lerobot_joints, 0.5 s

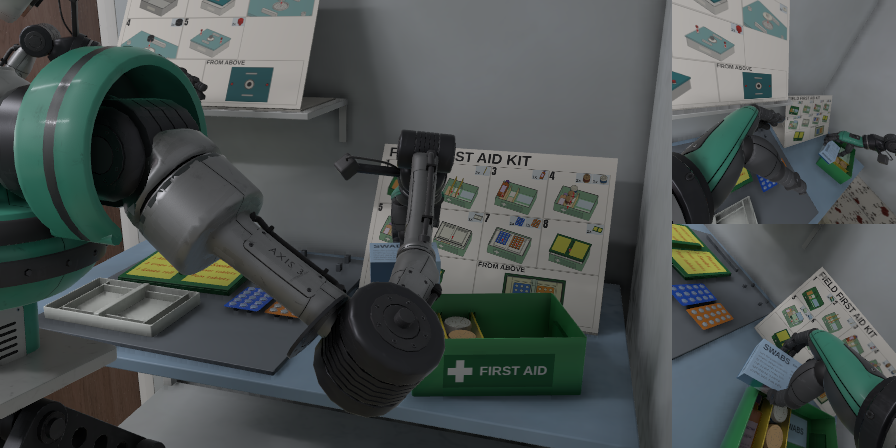R joints 0 54 18 119 67 -70 -8, 464 -351 160, 12 5 -99, 92 38 13, 61, tips 15 9 124, 23 85 125, 6 85 125, -10 42 56, -22 42 51. L joints 50 41 -19 127 76 -70 67, 439 34 386, -11 -83 -55, -98 17 -7, 96, tips 15 12 123, 21 -106 124, 4 -106 125, -13 -107 122, -28 -104 102. Torso joints 265. Base. Camera -470 -656 507, 87 39 -29, 41 -91 -1
{"right_j1.pos": -0.4, "right_j2.pos": 53.9, "right_j3.pos": 18.5, "right_j4.pos": 118.5, "right_j5.pos": 67.2, "right_j6.pos": -70.3, "right_j7.pos": -8.3, "right_grip.pos": 63, "right_thumb_x.pos": 15.2, "right_thumb_y.pos": 8.9, "right_thumb_z.pos": 124.2, "right_index_x.pos": 23.3, "right_index_y.pos": 84.7, "right_index_z.pos": 125.4, "right_middle_x.pos": 6.1, "right_middle_y.pos": 84.7, "right_middle_z.pos": 125.2, "right_ring_x.pos": -9.7, "right_ring_y.pos": 42.0, "right_ring_z.pos": 56.3, "right_little_x.pos": -22.0, "right_little_y.pos": 42.3, "right_little_z.pos": 50.9, "left_j1.pos": 49.6, "left_j2.pos": 40.9, "left_j3.pos": -19.2, "left_j4.pos": 127.0, "left_j5.pos": 75.5, "left_j6.pos": -70.0, "left_j7.pos": 67.3, "left_grip.pos": 100, "left_thumb_x.pos": 15.0, "left_thumb_y.pos": 12.0, "left_thumb_z.pos": 123.1, "left_index_x.pos": 21.1, "left_index_y.pos": -105.6, "left_index_z.pos": 124.2, "left_middle_x.pos": 4.0, "left_middle_y.pos": -106.2, "left_middle_z.pos": 125.3, "left_ring_x.pos": -12.6, "left_ring_y.pos": -106.9, "left_ring_z.pos": 121.5, "left_little_x.pos": -28.1, "left_little_y.pos": -104.4, "left_little_z.pos": 102.2, "t1.pos": 265.2, "forward.pos": 0.0, "left.pos": 0.0, "turn_left.pos": 0.0}

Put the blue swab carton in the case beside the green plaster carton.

{"right_j1.pos": 1.7, "right_j2.pos": 52.3, "right_j3.pos": 29.4, "right_j4.pos": 95.1, "right_j5.pos": 83.8, "right_j6.pos": -69.7, "right_j7.pos": -37.9, "right_grip.pos": 48, "right_thumb_x.pos": 15.9, "right_thumb_y.pos": 20.7, "right_thumb_z.pos": 123.4, "right_index_x.pos": 22.7, "right_index_y.pos": 78.4, "right_index_z.pos": 125.3, "right_middle_x.pos": 6.1, "right_middle_y.pos": 78.6, "right_middle_z.pos": 124.4, "right_ring_x.pos": -9.8, "right_ring_y.pos": 41.8, "right_ring_z.pos": 56.6, "right_little_x.pos": -21.5, "right_little_y.pos": 41.5, "right_little_z.pos": 51.5, "left_j1.pos": 49.7, "left_j2.pos": 40.8, "left_j3.pos": -19.3, "left_j4.pos": 126.9, "left_j5.pos": 75.5, "left_j6.pos": -70.0, "left_j7.pos": 67.3, "left_grip.pos": 100, "left_thumb_x.pos": 15.0, "left_thumb_y.pos": 12.0, "left_thumb_z.pos": 123.1, "left_index_x.pos": 21.1, "left_index_y.pos": -105.6, "left_index_z.pos": 124.2, "left_middle_x.pos": 4.0, "left_middle_y.pos": -106.2, "left_middle_z.pos": 125.3, "left_ring_x.pos": -12.6, "left_ring_y.pos": -106.9, "left_ring_z.pos": 121.5, "left_little_x.pos": -28.1, "left_little_y.pos": -104.4, "left_little_z.pos": 102.2, "t1.pos": 265.2, "forward.pos": 0.0, "left.pos": 0.0, "turn_left.pos": 0.0}
